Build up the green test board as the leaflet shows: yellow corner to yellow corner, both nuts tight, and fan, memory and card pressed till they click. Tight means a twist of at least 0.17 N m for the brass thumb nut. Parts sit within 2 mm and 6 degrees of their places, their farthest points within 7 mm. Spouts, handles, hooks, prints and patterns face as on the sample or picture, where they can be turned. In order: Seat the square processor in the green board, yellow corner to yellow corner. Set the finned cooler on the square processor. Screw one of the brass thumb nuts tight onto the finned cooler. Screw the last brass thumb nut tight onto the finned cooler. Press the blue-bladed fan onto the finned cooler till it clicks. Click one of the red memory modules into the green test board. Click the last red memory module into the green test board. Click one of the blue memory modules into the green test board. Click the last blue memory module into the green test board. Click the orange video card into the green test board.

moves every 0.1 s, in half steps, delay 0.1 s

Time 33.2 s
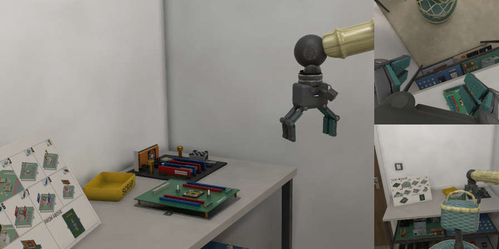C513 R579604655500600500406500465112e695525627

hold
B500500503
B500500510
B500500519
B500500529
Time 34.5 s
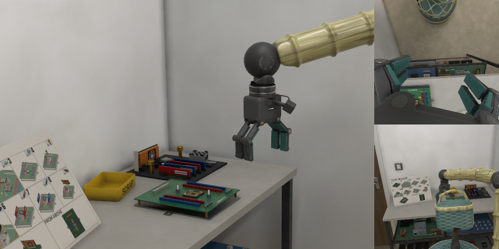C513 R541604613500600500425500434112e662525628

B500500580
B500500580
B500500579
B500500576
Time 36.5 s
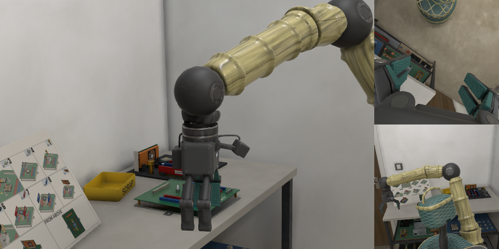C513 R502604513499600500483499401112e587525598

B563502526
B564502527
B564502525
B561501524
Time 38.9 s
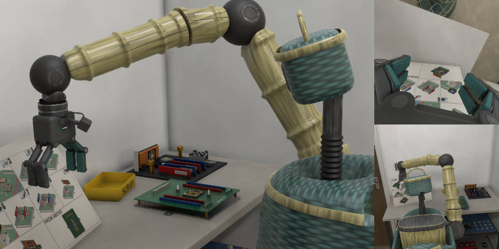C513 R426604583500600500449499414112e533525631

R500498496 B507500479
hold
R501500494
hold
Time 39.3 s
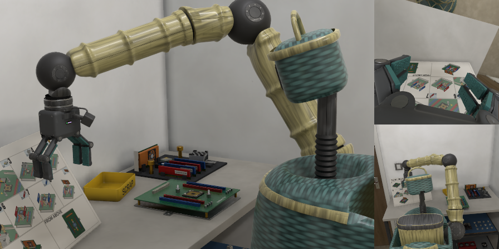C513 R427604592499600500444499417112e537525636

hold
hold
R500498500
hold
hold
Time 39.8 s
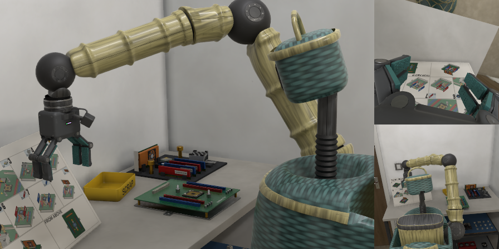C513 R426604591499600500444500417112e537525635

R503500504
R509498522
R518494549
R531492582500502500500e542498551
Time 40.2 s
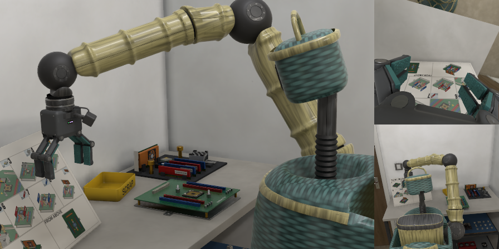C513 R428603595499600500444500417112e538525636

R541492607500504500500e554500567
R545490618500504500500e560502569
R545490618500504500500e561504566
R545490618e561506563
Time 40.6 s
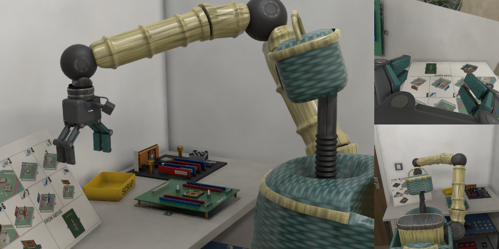C513 R436602618499600500442499418112e549525650

R544490619501504498500e560510558
R544490619501506498500e558512555
R545490618e557514552
R545488618503504499500e556516550
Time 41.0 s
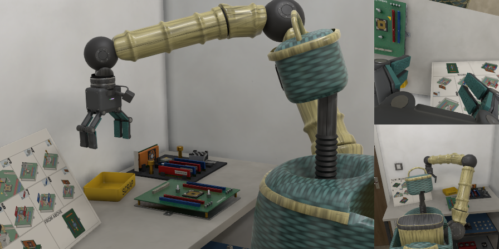C513 R446600644499600499440499420112e562527664

R545488618503506499500e554518549
R544490619501506498500e551520545
R544490619501506498500e549520542
R544488619503506499500e548522539
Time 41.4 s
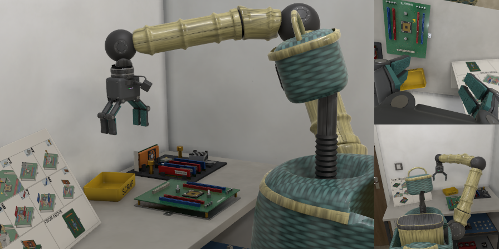C513 R456597671500600499437499423112e575531675

R545488618503506499500e544522537
R545490618e541524535
R542490619500504500500e535524533
R542490619500506500500e532526531
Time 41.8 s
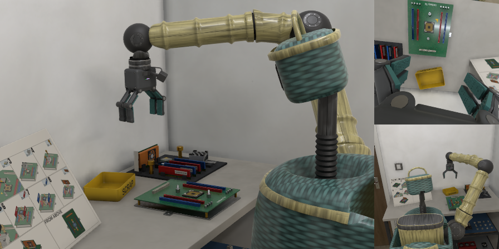C513 R466595697499600499434499425112e585537684

R544488619503506499500e525526530
R544488619503506499500e522524528
R542488619503506499500e516524526
R544488619503504499500e510524525
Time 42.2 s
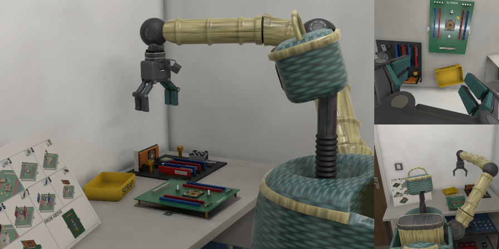C513 R476593723499600499431499428112e591543691

R544488619503504499500e506526525
R544488619503504499500e499524524
R542490619503504499500e493524523
R540488618503504499500e485524522
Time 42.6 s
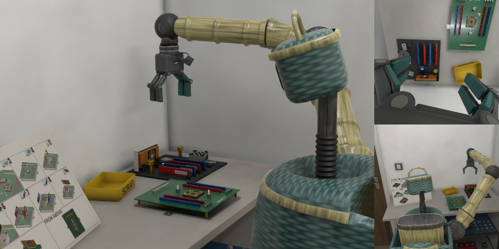C513 R486591750499600499428499430112e593549697

R539488611e480524519
R531490586503502499500e480520515
R523492558503502499500
R508494529
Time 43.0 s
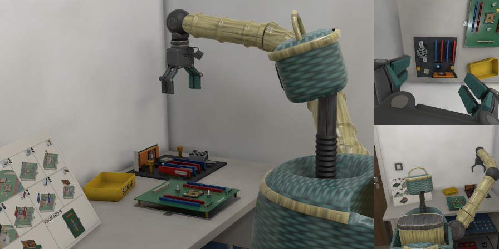C513 R494590772500600499427499432112e590554702

R501496507
hold
R499496497
hold
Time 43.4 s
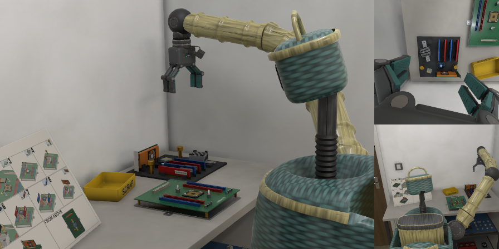C513 R495589774500600500427500432112e589555702

hold
R497498496
R497496496
hold
hold
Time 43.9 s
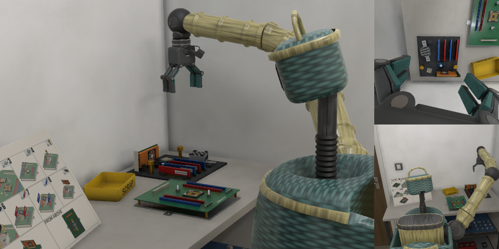C513 R494589774500600500427500432112e588555702

hold
R491518509500510500500
R482538523500524500500
R473562538500542500500
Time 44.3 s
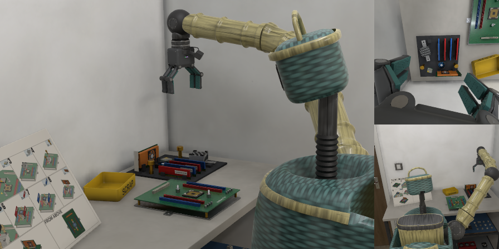C513 R493591775500600500423500436112e587555702

R466578546500560500500
R464580547500570500500e447532517
R465574545502572501460e450534516
R469572541502574501460e450532511
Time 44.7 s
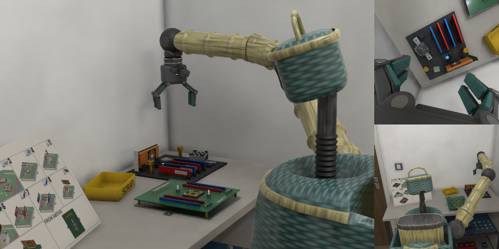C513 R486608785500600499403500477112e577561705

R473572538502574501460e451530509
R474574536502574501460e452532512
R474580534502574501481e456536512
R477590529502570501500e463538513
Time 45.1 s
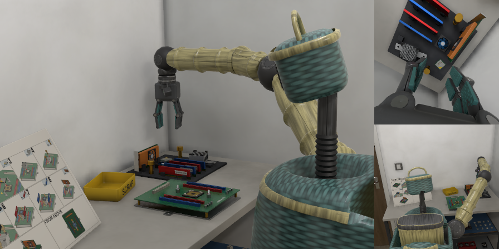C513 R480624794500600499406500533050e565568708

R481592524502564501500e470536512
R489574514502548501500e483528512
R496550505500528500500
R498524499500512500500
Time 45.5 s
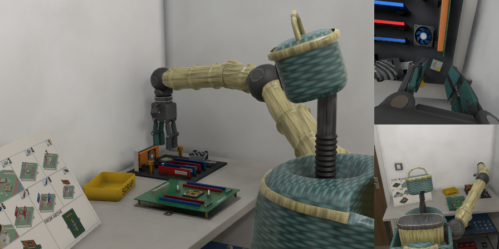C513 R476643799500600500427500569051e558576710

R499506497
hold
R501498498
hold
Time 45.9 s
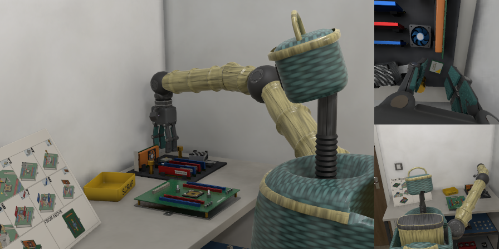C513 R476645799500600500430500571051e558577711

hold
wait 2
R501498498
R503498499
hold
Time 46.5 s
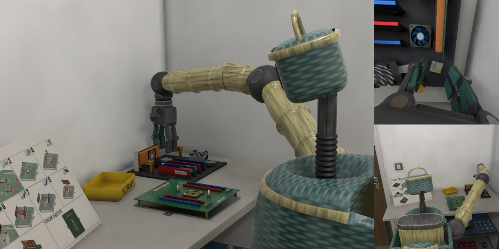C513 R476645799500600500430500571051e558577711

hold
hold
R501514498
R501530498
R500538500
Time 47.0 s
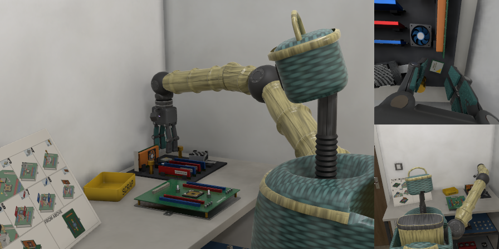C513 R477646799500600500429500571051e558577711

R500534500
R501520498
R501508498
hold
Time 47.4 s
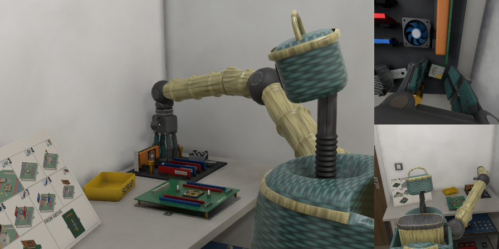C513 R477653799500600500429500571051e558579712

R499500497502500501476
hold
hold
R500500500
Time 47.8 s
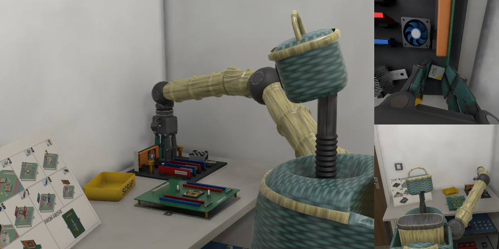C513 R477653799499600500429499571030e559579712

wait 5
R500500500
hold
hold
R500476500500492500500
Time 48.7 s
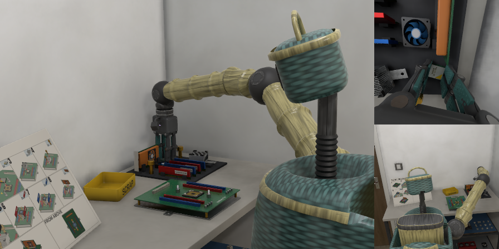C513 R477653799499600500430499571030e559579712

R498448499500480500500
R499412497500464500500
R499390493500452500500e501480489
R504396473500442500500e520468490
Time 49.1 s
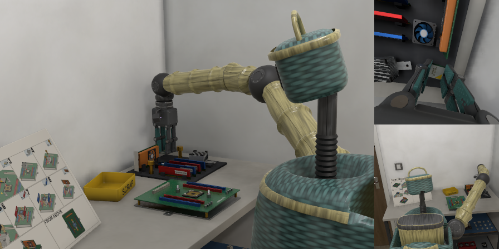C513 R477643799499600500420499559030e559576711

R512420448501438498500
R518452418500432500500
R521480397498426499500
R523496393498424499500e595466493
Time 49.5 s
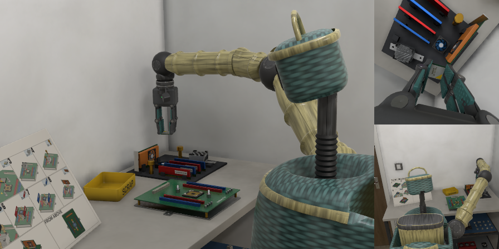C513 R479626788499600501401499516030e569566707

R522502395498424499500e589480499
R521500399497424501500e580488499
R520498401497424501500e571496501
R521500401498424499500e565502503
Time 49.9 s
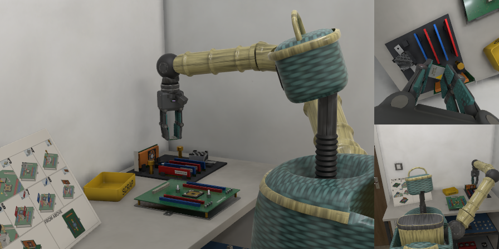C513 R484625766499600501409499459030e589560706

R521500403498422499500e558506504
R520500405498422499500e553510506
R520500405498424499500e548514506
R521500403498424499500e544516506
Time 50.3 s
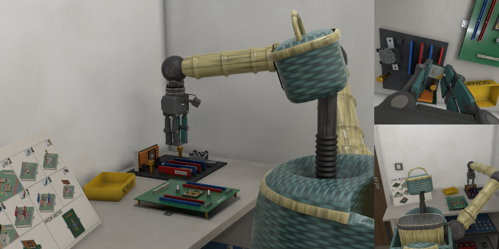C513 R489625745499600501447500415030e603560706

R521500401498424499500e541518507
R521500399498424499500e537518507
R521500397498424499500e530516506
R522500395498424499500e528518507
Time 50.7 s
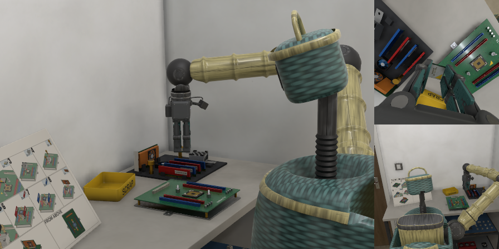C513 R493625723499600501503501400030e613564707

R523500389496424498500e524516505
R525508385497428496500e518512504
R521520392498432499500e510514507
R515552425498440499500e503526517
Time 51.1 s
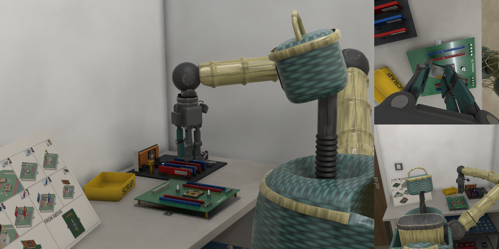C513 R499626700500600501557501418030e619567708

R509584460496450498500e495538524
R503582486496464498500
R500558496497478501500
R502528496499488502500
